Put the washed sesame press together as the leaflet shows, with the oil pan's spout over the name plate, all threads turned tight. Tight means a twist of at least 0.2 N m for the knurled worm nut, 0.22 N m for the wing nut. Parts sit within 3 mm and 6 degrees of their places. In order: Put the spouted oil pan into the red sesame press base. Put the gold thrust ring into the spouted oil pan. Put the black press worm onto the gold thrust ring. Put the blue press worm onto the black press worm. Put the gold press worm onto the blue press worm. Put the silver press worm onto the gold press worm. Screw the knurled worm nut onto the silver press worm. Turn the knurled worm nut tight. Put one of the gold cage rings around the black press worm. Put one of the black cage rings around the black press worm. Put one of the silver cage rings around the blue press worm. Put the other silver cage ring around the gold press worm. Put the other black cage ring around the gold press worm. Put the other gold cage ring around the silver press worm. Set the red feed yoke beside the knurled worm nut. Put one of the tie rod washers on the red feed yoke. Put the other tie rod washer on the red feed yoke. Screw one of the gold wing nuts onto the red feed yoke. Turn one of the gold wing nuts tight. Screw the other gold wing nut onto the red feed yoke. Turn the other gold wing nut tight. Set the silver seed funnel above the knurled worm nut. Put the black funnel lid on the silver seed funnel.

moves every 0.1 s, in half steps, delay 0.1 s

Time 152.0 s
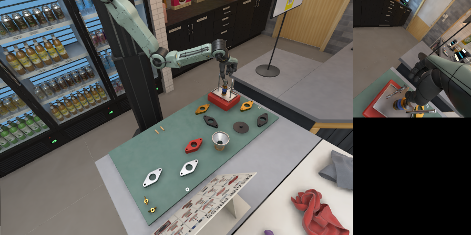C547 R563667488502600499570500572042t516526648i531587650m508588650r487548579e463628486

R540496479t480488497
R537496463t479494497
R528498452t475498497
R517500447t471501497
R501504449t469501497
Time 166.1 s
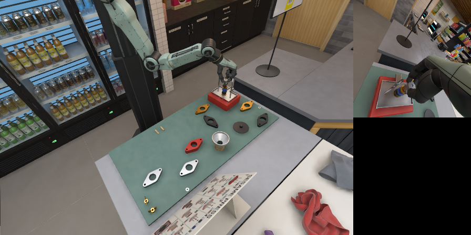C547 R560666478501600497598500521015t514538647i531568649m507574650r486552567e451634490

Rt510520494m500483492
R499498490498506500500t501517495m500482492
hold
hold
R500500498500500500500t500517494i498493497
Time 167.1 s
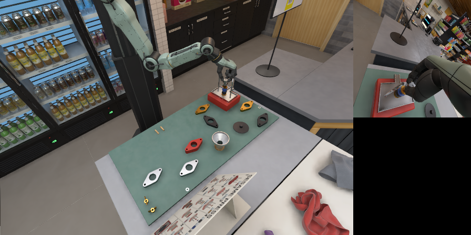C547 R560667479501600497599500512012t524539648i531566648m508574650r486552567e450634491

Rt498518494i499496499
hold
R500500500500500500500
hold
Rt497518494
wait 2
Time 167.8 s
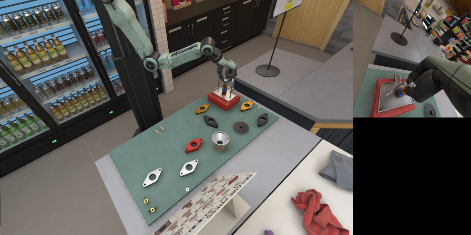C547 R560667479501600497599500512012t523538648i530565648m507574650r486552567e451634491

Rt498510497i499498499m500490496
Rt500501500i500499500m500499500
Rt500499500i500501500m500501500
hold
Rt500499500i500502500
Rm500501500
Rt500496500i500505500m500504500
Rt498491500i501515500m500509499r500498505
Rt497488500i501521500m501510499r500497508
Ri500515501r500497508
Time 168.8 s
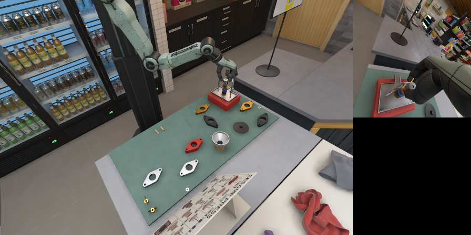C547 R560667479501600497599500512030t522530648i531577649m507582650r487551570e451634491

Rt498496500i499506501r500499506
Rt499500501r500500504
Rr500500503
hold
hold
R497484494498504500500t500497499i500503500m500504500
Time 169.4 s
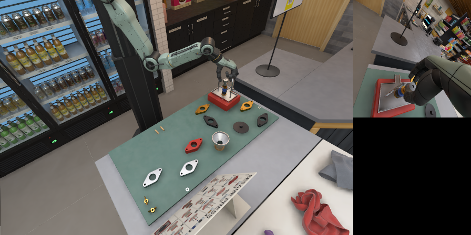C547 R560667479501600498599500512043t520525649i530587650m508587649r487549579e451634491

R496466488t500493499i500507500m500507500
R494440489500504500500t500490500i500510500m500510500
R491426491500506500500t500489500i500510500m500510500
R478446487500516500500t500491500i500509500m500509500
R463482481500530502500
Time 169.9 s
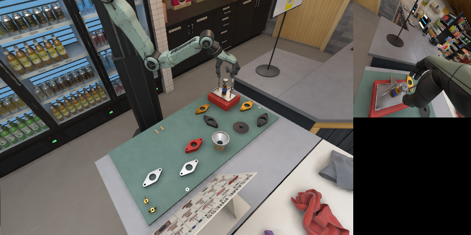C547 R559655477501600497600499508064t520515649i530598650m508598649r487549580e453633491

R455514480498536502500
R455532478498536500500
R455550478498536500500
R454562476498536502500
R456568476498534502500
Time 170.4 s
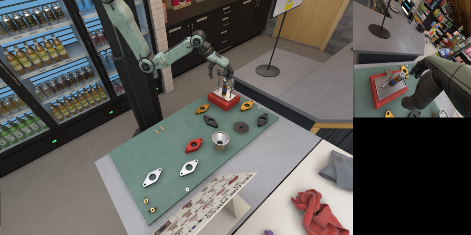C547 R547659471500600496597500476074t520510648i530603650m508603649r487549580e441637494

R456568476498534502500
R454568476496536501500
R454566476496536501500
R455566478498536500500
R455566478498534500500
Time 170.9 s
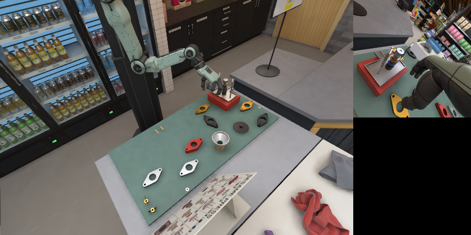C547 R535678464497600496583500444074t520510648i530603650m508603649r487549580e427641497

R457564478498534502500
R461558479498532502500
R472542486498522500500
R481526490498514500500
R489512495
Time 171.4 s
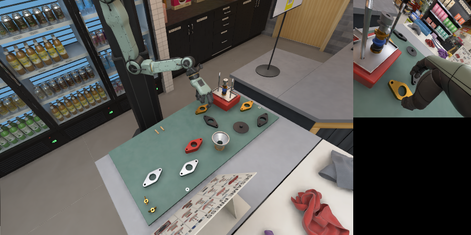C547 R524693458495600496563500423074t520510648i530603650m508603649r487549580e420641499

hold
hold
hold
hold
R503514504
R503528506
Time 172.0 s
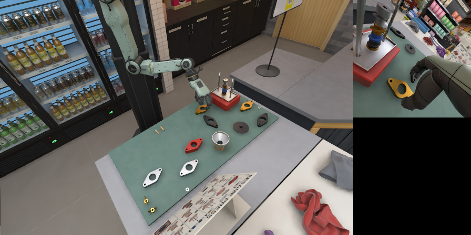C547 R523695457495600496561500421074t520510648i530603650m508603649r487549580e419641499

R503542504
R501550504
R500542502
R500528500
R498514500
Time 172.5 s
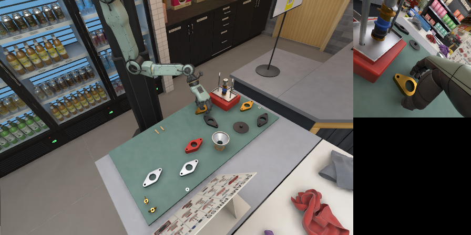C547 R523707458494600496561500421074t520510648i530603650m508603649r487549580e420641499

R498504500
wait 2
Rt500506500i500496500m500497500
Rt500507500i500494500m500495500
Rt500507500
Rt500505500i500495500m500495500
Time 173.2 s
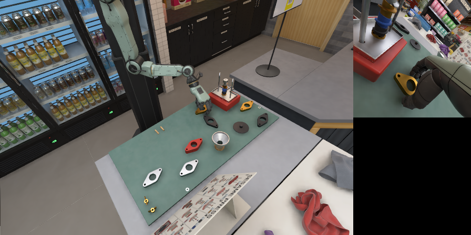C547 R523708458495600496561500421067t520514648i530600650m508600649r487549580e420641499

Ri500495500m500495500
Rt500503500i500495500m500495500
Rt500498500i500495500m500495500
Ri500495500m500496500
Ri500495500m500496500
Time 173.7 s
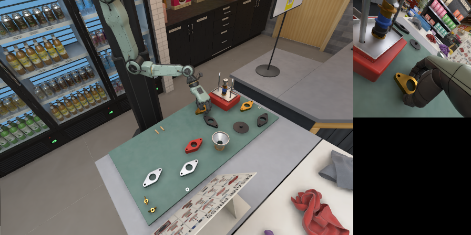C547 R523708459495600496561500421056t520518648i530594650m508593649r487549580e420641499

Ri500495500m500501500
Ri500495500m500501500
Rt500508500i500497500m500497500
Rt501524497i499490498m500488497r500500497
Rt503537492i499483496m500482495r500500496
Rt503539489i498480495m499481494
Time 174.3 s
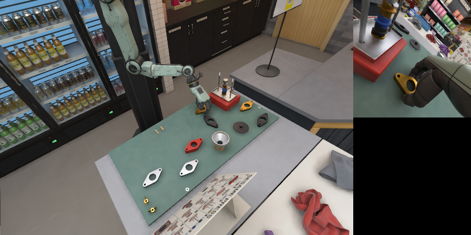C547 R523707458495600496561500421051t520519649i530590650m508590650r487549579e420641499

Rt503540488i498478495m499479493r500500497
Rr500500497
Rr500500497
Rr500501497
R500494500r500501497
